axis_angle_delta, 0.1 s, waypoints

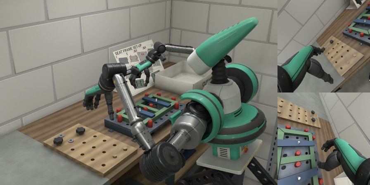R 540 -111 179, 2 1 -100, 60 80 2, 45, tips 15 16 124, 24 76 125, 7 76 125, -10 41 66, -21 39 59. L 360 379 271, 0 0 -100, -97 24 0, 96, tips 15 12 123, 21 -106 124, 4 -106 125, -13 -107 122, -28 -104 102. Base. Camera -370 1151 804, 54 -74 -40, -81 -59 1

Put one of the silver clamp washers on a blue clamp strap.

right position: 0.0 0.3 0.1; rotation: -0.14 -0.34 0.93 0.5; thumb: 0.0 0.0 0.0; index: 0.0 0.0 0.0; middle: 0.0 0.0 0.0; ring: 0.0 0.0 0.0; little: 0.0 0.0 -0.1
left position: -0.1 0.3 -0.1; rotation: -0.07 -0.27 0.96 0.7
base: -0.5 4.9 -0.1
